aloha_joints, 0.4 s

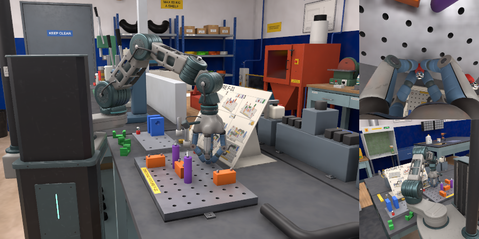R joints 57 71 38 83 0 58 -112, -134 -494 45, 0 0 -100, 96 -29 0, 14, tips 0 -16 156, 17 0 157, 0 17 157, -16 0 157. Torso joints 580. Base. Camera -1099 -313 401, 97 -8 -22, -9 -100 -1
[1.001, 1.243, 0.667, 1.455, 0.002, 1.018, -1.954, 0.09, 0.000, -0.016, 0.156, 0.017, 0.000, 0.157, 0.000, 0.017, 0.157, -0.016, 0.000, 0.157, 0.580, 0.000, 0.000, 0.000]

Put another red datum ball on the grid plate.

[1.001, 1.243, 0.675, 1.457, 0.001, 1.009, -1.954, 0.00, 0.000, -0.010, 0.153, 0.005, 0.000, 0.151, 0.000, 0.005, 0.151, -0.004, 0.000, 0.151, 0.580, 0.000, 0.000, 0.000]
